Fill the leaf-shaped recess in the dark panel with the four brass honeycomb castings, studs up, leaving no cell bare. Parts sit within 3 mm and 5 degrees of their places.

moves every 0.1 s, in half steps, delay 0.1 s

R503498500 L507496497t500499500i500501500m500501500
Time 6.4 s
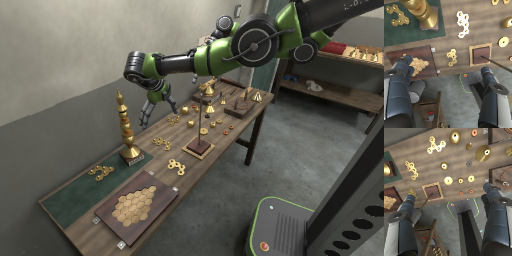C538 R516606488489599500572508569126t500425646i512574647m488574647e615565468 L469617417495600508578499563126t500575645i512426647m488426647e536533376

R510500497 L505496489500502503500t500491500i500509500m500509500
R520502492500500503500 L503498475499506504500t500488500i500512500m500512500
R534504487501500506500 L502504447497516510500t500489500i500511500m500511500
R542502483503500507500 L498510414494528515500t500489500i500511500m500511500
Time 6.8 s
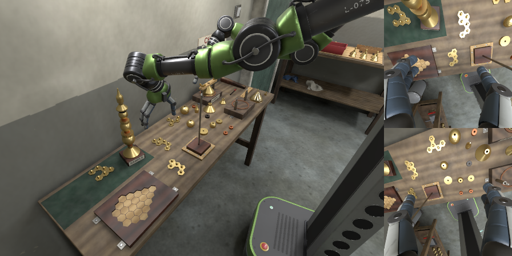C538 R518607487489599500571508570126t500425646i512574647m488574647e616566468 L469618415493599508579500561112t500565646i512436647m488436647e537535375

R551502480504500508500 L497514399486546519500t500489500i500511500m500511500
R556500477504500508500 L496512400474564518500t500489500i500511500m500511500
R560498475504500508500 L498510422463576517500t500489500i500510500m500510500
R562496476503500510500 L500506446455582514500t500497500i500503500m500503500
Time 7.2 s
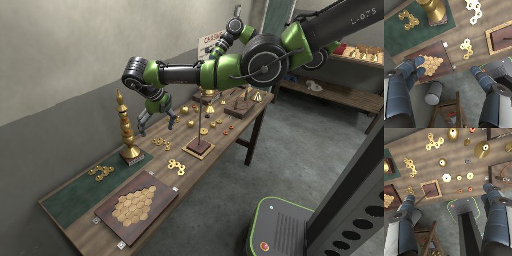C538 R526607484484599502571510570126t500425646i512574647m488574647e625571464 L467620400485599502592513538086t500552646i512449647m488449647e542543370

R564494477503500510500 L503502465449584515500t500488500i500509500m500509500
R566492477503500510500 L504500478449584515500t500498500i500502500m500502500
R566488477504500508500 L505496484451584519500t500489499i500509500m500509500
R566486474503500507500 L504492488453584520500t500503500i500499500m500499500
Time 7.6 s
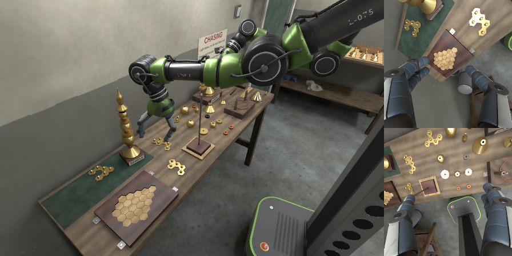C538 R535606480479598504571512570126t500425646i512574647m488574647e636575460 L467621393474595486596525488071t500544646i512456647m488456647e544544374

R563482474503500507500 L500482493456584523500
R563482474503500507500 L494472498458586524500t500505500
R562480476503500507500 L496458505461586523500
R559480476503500507500 L507446510466588523500
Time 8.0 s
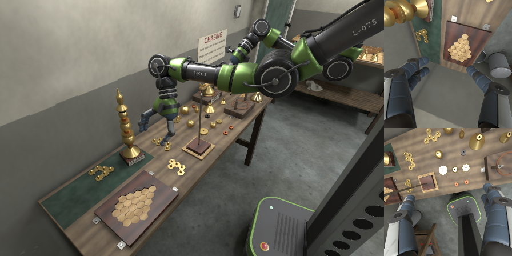C538 R545604476475597506570514570126t500425646i512574647m488574647e647578456 L465618392454587482575527440073t500546646i512455647m488455647e555553377

R555478478503500507500 L522436514471588523500
R551478480503500507500 L532430514478588524500
R546480481 L536430511485582524500
R542480483502500504500 L536434509491576523500
